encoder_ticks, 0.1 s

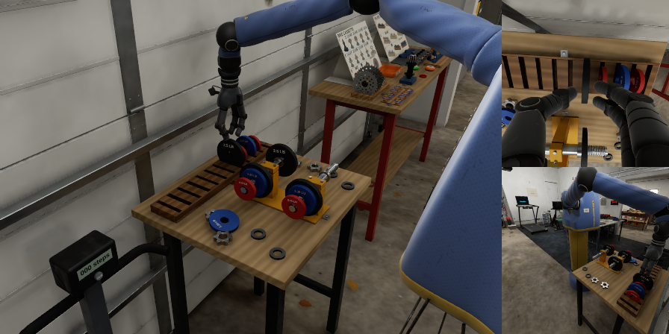R joints 106 15 -126 68 -66 25 -137, 964 -144 156, 0 0 -100, 19 -98 0, 28, tips 0 -26 176, 15 24 178, -15 25 178. Torso joints 738. Base. Camera -73 807 831, 61 -62 -50, -71 -70 1
3250,2214,619,2818,1292,2329,488,28,0,-26,176,15,24,178,-15,25,178,738,0,0,2048

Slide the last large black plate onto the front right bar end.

3237,2214,617,2815,1302,2320,490,27,0,-26,176,15,24,178,-15,24,177,738,0,0,2048
